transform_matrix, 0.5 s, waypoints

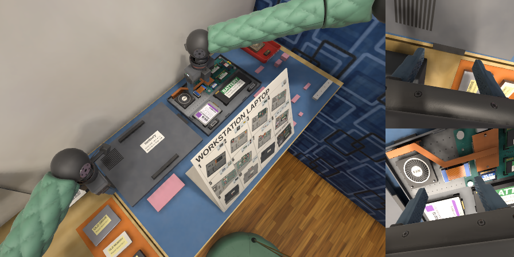R 766 -388 85, 0 1 -100, -5 -100 -1, 78. L 729 115 68, 0 0 -100, -100 0 0, 80. Base. Camera 401 -6 793, 31 -29 -90, -71 -70 -2
right matrix: 0.999 -0.055 -0.002 0.766 -0.055 -0.998 0.014 -0.388 -0.003 -0.014 -1.000 0.085; gripper: 0.078
left matrix: 0.000 -1.000 0.004 0.729 -1.000 0.000 0.000 0.115 0.000 -0.004 -1.000 0.068; gripper: 0.080
base: 0.000 0.000 0.000

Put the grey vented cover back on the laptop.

right matrix: 0.788 -0.616 0.000 0.754 -0.616 -0.788 0.012 -0.340 -0.007 -0.009 -1.000 0.088; gripper: 0.080
left matrix: 0.000 -1.000 0.004 0.730 -1.000 0.000 -0.001 0.115 0.001 -0.004 -1.000 0.067
